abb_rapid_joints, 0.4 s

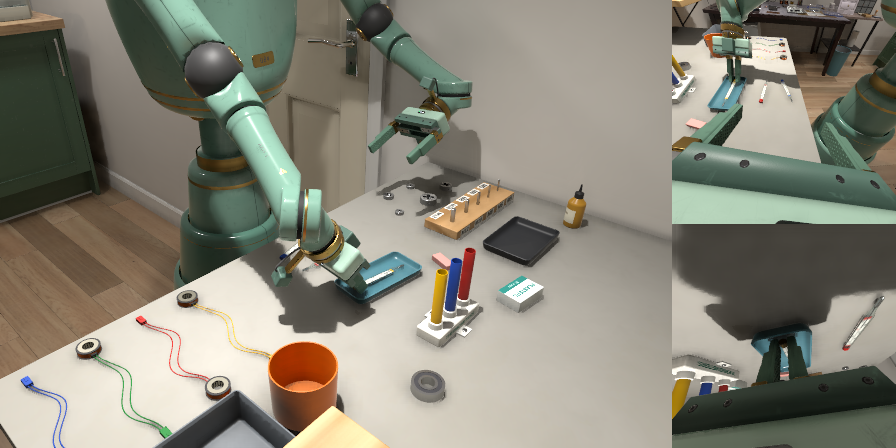R joints 36 -12 49 41 154 84 44, 483 -154 22, 13 53 -84, -97 24 0, 11. L joints 24 30 -38 66 135 -93 94, 371 138 143, -21 -88 -42, -95 28 -13, 110. Torso joints 468. Camera 897 -784 571, -51 70 -50, 81 59 1
T_ROB_R: MoveAbsJ [35.8,-12.4,48.6,40.5,154.2,83.6,44.1], vmax, fine, tool0;
T_ROB_R: g_MoveTo 11.2;
T_ROB_L: MoveAbsJ [23.6,30.4,-38.4,66.3,134.6,-93.2,93.6], vmax, fine, tool0;
T_ROB_L: g_MoveTo 110.0;
Set_torso [468.3];

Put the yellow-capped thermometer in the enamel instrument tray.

T_ROB_R: MoveAbsJ [35.8,-12.6,48.3,40.7,153.8,83.5,44.5], vmax, fine, tool0;
T_ROB_R: g_MoveTo 22.2;
